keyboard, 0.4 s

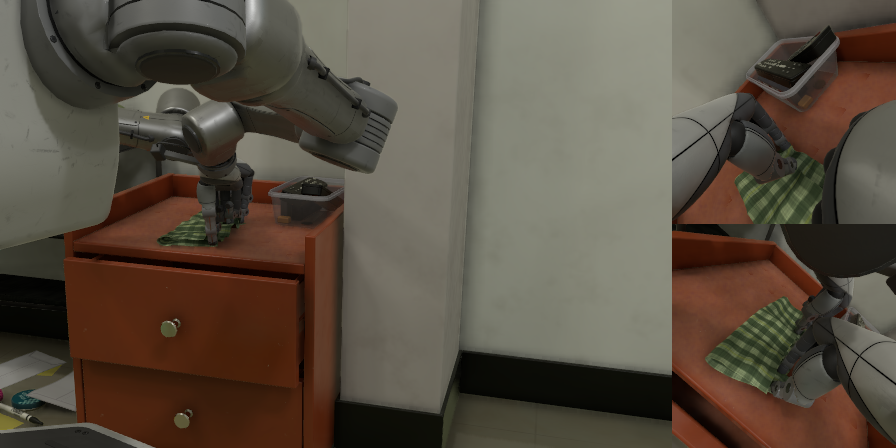R -208 373 1349, -3 100 1, 7 -1 100, 3, tips 16 36 134, 17 63 136, 7 47 80, -11 43 72. L -187 373 1477, 3 100 -1, -66 1 -75, 3, tips 16 -35 134, 17 -62 136, 7 -47 80, -10 -44 71. Camera 789, 0 25 97, 100 -2 0

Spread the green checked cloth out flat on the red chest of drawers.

R> w2 x3 thumb 2 6 0 index 1 -7 0 L> a1 f1 s1 x3 thumb 1 -3 1 index 1 6 -1
